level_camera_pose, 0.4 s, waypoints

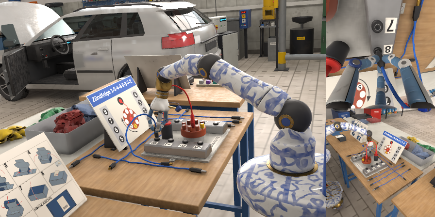R -81 565 1503, -23 97 -9, -78 -24 -57, 11, tips 0 -12 146, 10 6 146, -13 8 147. Base. Camera 1496, -3 30 95, 100 9 0
R480641626477597491422476443011t500500500i500500500m500500500 B500500500

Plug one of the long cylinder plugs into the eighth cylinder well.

R480644626477597491422476443022t500525484i471483475m533480473
